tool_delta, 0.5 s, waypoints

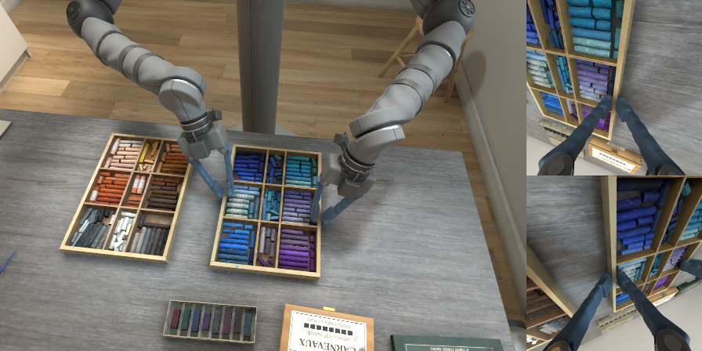R -81 689 398, 30 85 -43, 95 -31 5, 8. L 142 690 334, -28 93 -22, 96 25 -16, 8. Camera 720, 1 84 54, 100 -2 0

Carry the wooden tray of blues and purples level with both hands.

R501499501500500500517 L500500501500500501521
